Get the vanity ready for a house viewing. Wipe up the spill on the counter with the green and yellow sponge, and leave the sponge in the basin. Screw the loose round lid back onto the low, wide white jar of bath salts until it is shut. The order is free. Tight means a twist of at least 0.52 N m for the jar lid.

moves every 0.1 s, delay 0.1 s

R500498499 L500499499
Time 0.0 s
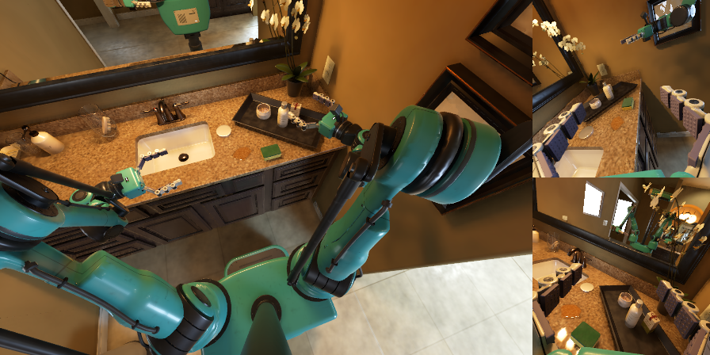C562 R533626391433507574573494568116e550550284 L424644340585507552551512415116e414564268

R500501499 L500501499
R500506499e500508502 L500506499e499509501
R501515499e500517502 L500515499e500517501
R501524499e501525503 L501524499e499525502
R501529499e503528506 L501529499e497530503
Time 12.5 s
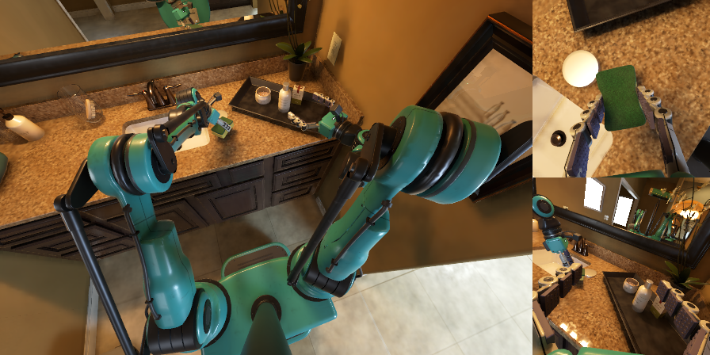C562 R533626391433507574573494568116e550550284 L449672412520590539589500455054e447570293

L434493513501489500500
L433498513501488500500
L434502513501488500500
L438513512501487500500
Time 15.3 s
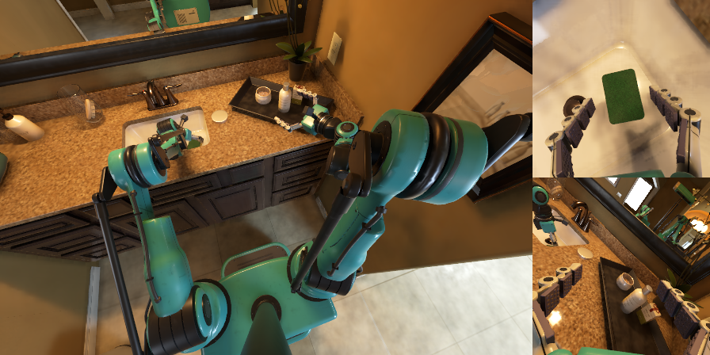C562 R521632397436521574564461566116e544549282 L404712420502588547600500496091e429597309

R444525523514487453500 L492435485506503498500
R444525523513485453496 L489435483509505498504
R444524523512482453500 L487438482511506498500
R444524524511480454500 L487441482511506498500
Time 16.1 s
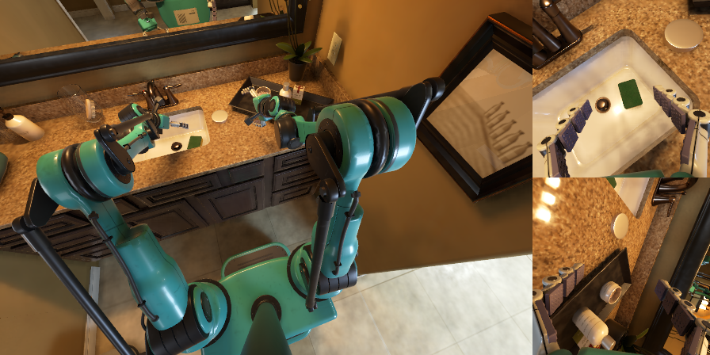C562 R485650414454560566469420551112e531553293 L398674411509580559599498487101e429572290

R445524524503471459500
R445524524502469461500 L500498499
R445524523500467462500
R447525522499466464500
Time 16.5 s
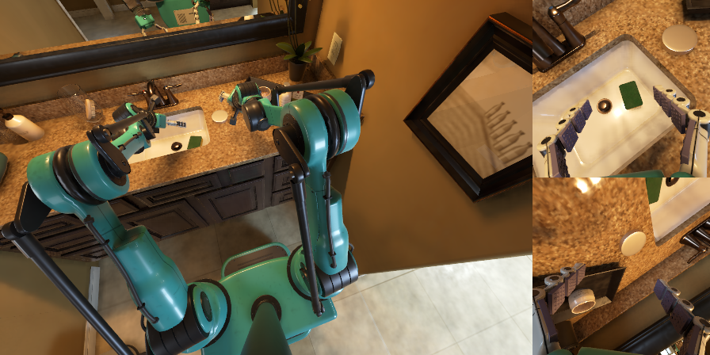C562 R464660423470578555417450526109e520560304 L397670410511579561599498485101e429570288

R455526521497468468500
R465526518497470472500
R478523514496476479500
R488519510497482485500
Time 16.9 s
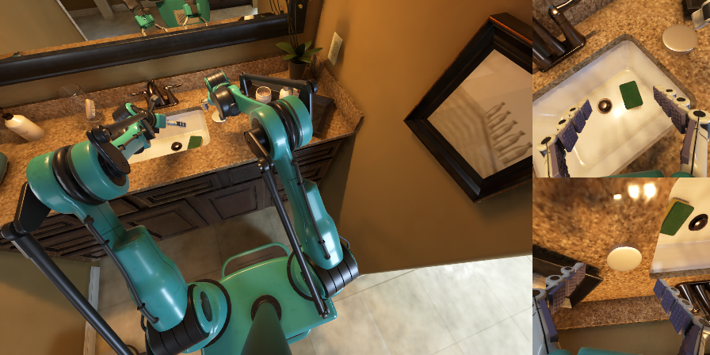C562 R449669430484588544401487491109e508574316 L398670410511579561599498485101e430570288

R496512506498490492500
hold
hold
R501498499
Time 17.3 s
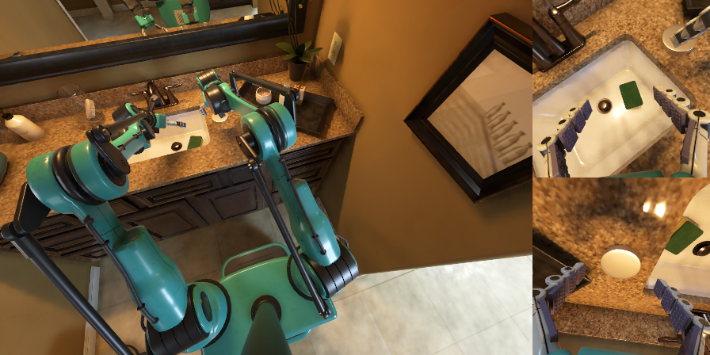C562 R445675433490591539403500476109e503582321 L398670410511579561599498485101e429570288

hold
hold
hold
hold
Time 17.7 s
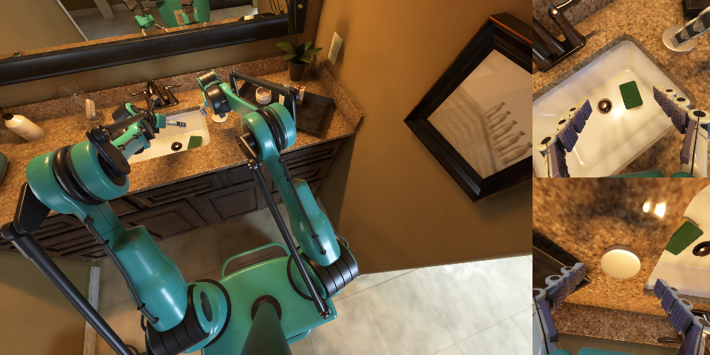C562 R445675433490591539403500476109e503582322 L398670410511579561599498485101e429570288

R502497499 L502498500
L503498500
hold
R501497499
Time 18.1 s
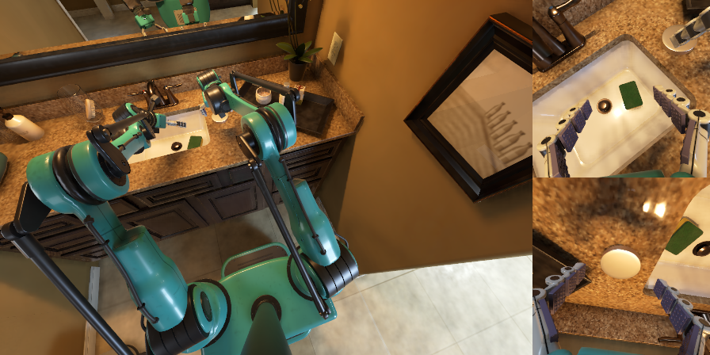C562 R445674433490591539403500476109e504582321 L398670410511579561599498485101e430570288

hold
hold
hold
R500506503500500500496
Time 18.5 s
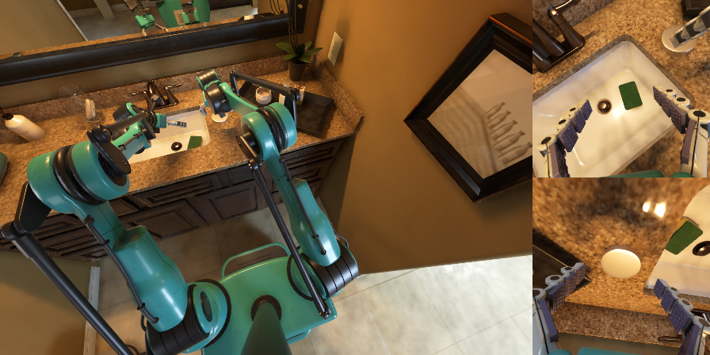C562 R446674433490591539403500476109e504582321 L398670410511579561599498485101e430570288

R499513506500500500493
R499521510
R498524512
R498524512
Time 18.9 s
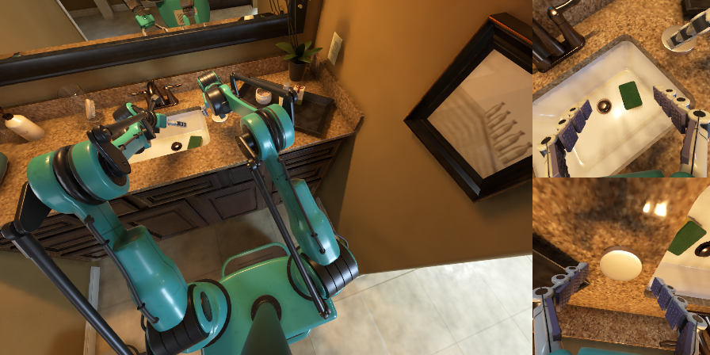C562 R445678435490591539403500476102e503585323 L398670410511579561599498485101e430570288

R498520510501500500500
R499513506
R500505503501500500497
hold
